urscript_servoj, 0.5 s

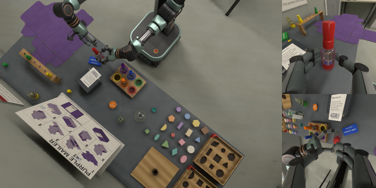R joints 50 -10 61 24 -105 100, 642 -33 245, 1 50 -87, 10 -86 -50, 34, tips 0 -26 145, 12 25 146, -12 25 147. L joints 26 -8 66 45 -66 13, 644 -5 119, 39 -74 -55, -91 -40 -9, 31, tips 0 22 143, 12 -26 147, -12 -26 147. Torso joints 843. Base. Camera 838 470 1303, -13 -10 -99, -62 78 0
servoj([0.8745, -0.1782, 1.0644, 0.4153, -1.8318, 1.7411]) # right
rq_move(187) # right
set_thumb([0.000, -0.026, 0.145]) # right
set_index([0.012, 0.025, 0.146]) # right
set_middle([-0.012, 0.025, 0.147]) # right
servoj([0.4467, -0.1439, 1.1520, 0.7797, -1.1445, 0.2268]) # left
rq_move(193) # left
set_thumb([0.000, 0.022, 0.143]) # left
set_index([0.012, -0.026, 0.147]) # left
set_middle([-0.012, -0.026, 0.147]) # left
set_torso([0.843])
set_base([0.000, 0.000, 0.0000])

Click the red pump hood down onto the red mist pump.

servoj([0.6311, -0.0906, 1.2021, 0.5932, -1.7680, 1.7518]) # right
servoj([0.3882, -0.1049, 0.9256, 1.2020, -1.0972, -0.1441]) # left
rq_move(223) # left
set_thumb([0.000, -0.006, 0.131]) # left
set_index([0.012, -0.001, 0.137]) # left
set_middle([-0.012, 0.000, 0.137]) # left
